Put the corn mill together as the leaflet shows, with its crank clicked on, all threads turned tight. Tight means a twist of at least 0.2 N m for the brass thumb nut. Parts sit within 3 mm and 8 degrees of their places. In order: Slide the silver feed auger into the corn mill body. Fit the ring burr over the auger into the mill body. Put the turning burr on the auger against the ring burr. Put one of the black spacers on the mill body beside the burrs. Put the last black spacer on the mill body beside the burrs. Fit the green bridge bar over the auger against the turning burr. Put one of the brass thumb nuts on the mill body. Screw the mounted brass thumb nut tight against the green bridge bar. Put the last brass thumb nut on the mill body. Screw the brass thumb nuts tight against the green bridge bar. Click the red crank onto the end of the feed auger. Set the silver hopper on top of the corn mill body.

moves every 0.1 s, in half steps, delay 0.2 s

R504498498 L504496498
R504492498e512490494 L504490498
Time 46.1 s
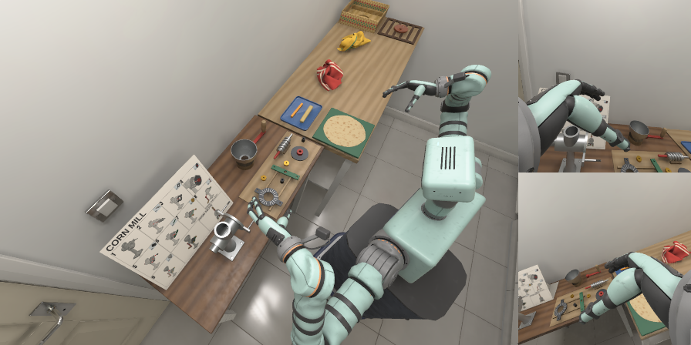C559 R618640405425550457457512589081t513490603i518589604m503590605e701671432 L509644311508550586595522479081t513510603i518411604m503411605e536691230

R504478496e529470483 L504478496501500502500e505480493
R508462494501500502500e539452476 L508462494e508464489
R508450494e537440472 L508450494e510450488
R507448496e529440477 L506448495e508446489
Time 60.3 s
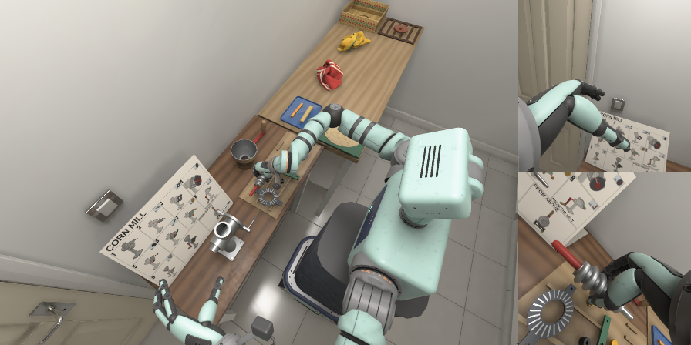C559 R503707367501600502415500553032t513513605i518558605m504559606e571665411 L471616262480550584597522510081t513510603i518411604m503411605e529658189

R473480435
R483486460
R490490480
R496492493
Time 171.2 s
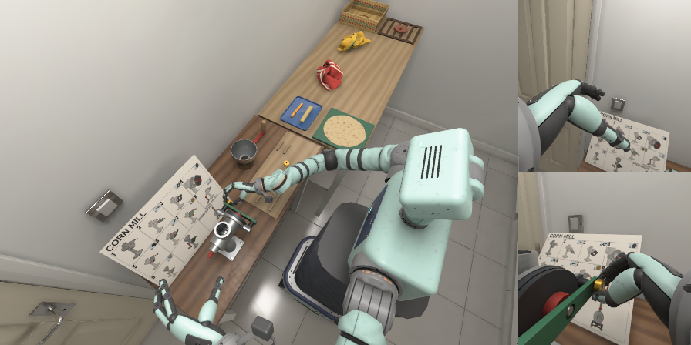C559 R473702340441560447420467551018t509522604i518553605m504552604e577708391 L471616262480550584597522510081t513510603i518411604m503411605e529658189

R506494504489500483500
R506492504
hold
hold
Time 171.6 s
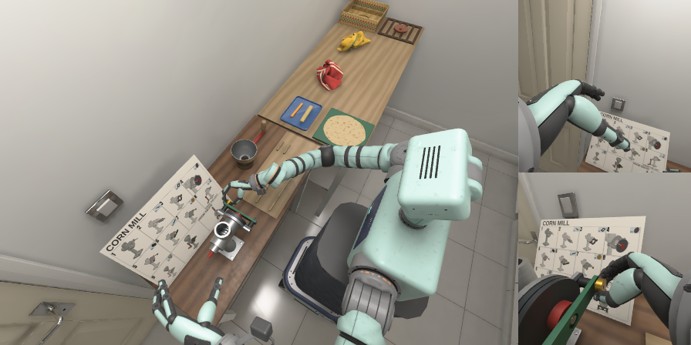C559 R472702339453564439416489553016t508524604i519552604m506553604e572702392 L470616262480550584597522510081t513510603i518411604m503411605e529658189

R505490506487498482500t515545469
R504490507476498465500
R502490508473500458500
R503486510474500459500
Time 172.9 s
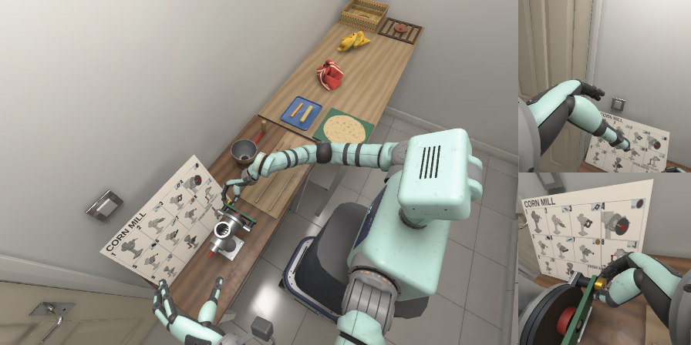C559 R472703339474562426419527551016t510523604i519552604m506553605e567695391 L471616262480550584597522510081t513510603i518411604m503411605e529658189

Rt499499500m502501500
Rt500498500i500501500m501500500
Rt500498499i500501499m500500499
Rt501494499i500504500m500504499
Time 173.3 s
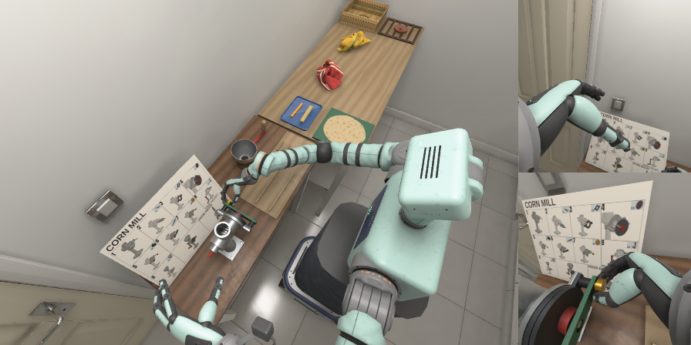C559 R473702339475562426419528551022t508521604i519556605m506556606e567694391 L471616262480550584597522510081t513510603i518411604m503411605e529658189

Rt503490500i499512500m499511499
Rt503493500m498512499
Rt503497501i499506500m498506500
R503498501502500504500i499499500m498500500
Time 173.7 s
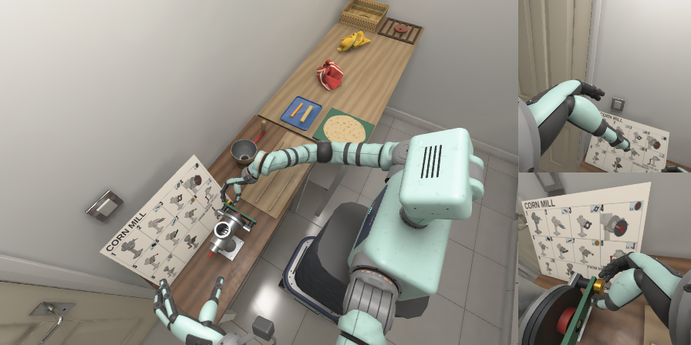C559 R473701340474562426419528551036t510514604i519563605m506563605e567694391 L471616262480550584597522510081t513510603i518411604m503411605e529658189

R504496500509500514500t501501501m499498501
R506496499518500527500t501501500
R508496498526500545500
R510498497535500559500
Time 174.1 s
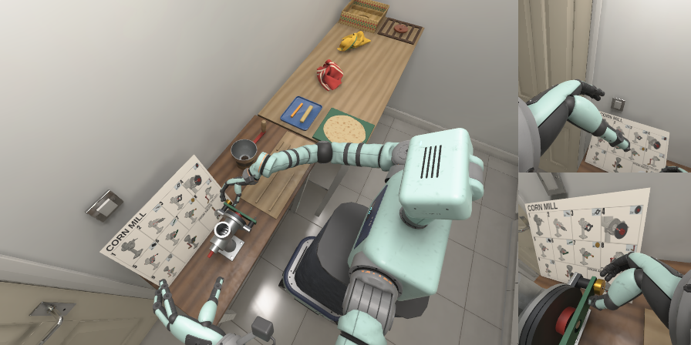C559 R473701340470564429417519552039t512513605i517565605m504565605e567695391 L471616262480550584597522510081t513510603i518411604m503411605e529658189

R509498496540500563500e538550500
R509498496540500565500e539550492
R507500496539500566500e542554482
R507500496538500564500
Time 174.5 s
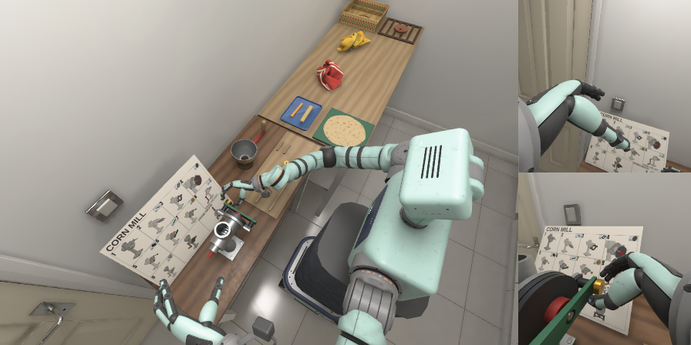C559 R473701340443562446420469551038t513514604i517564605m504565605e574704392 L471616262480550584597522510081t513510603i518411604m503411605e529658189

R509502496533498553500
R507502496523498538500
R505500497512500521500
R503500501
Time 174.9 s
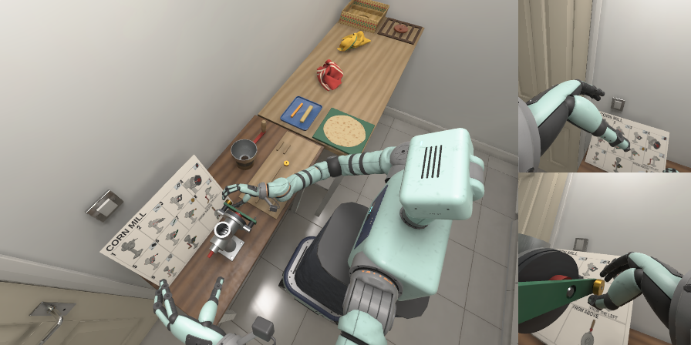C559 R473701339420545460441428537038t513514604i517564605m504565605e583715387 L471616262480550584597522510081t513510603i518411604m503411605e529658189

hold
hold
Rt500502500i500498500m500497500
Rt500504500i500496500m500495500
Rt500504500i500496500m500495500
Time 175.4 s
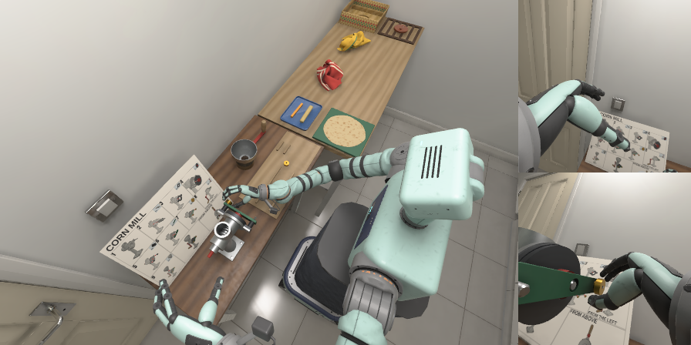C559 R473702339418541462446423534038t513514604i517564605m504565605e585718384 L471616262480550584597522510081t513510603i518411604m503411605e529658189

Rt500504500i500496500m500495500
Rt500504500i500496500m500495500
Rt500504500i500496500m500495500
Rt500504500i500496500m500495500
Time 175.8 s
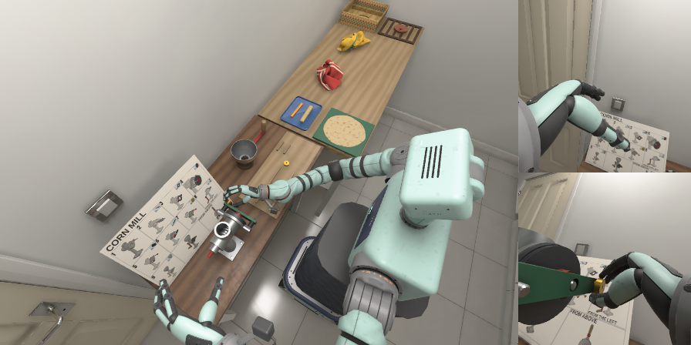C559 R473702339418541462446423534029t513518604i517560605m504559605e585718384 L471616262480550584597522510081t513510603i518411604m503411605e529658189

Rt500504500i500496500m500495500
Rt500499500i500498500m500497500
Rt501518495i500489497m500494497
Rt504536484i499478491m500488494
Rt507547471i499470484m501483491
Rt507545472
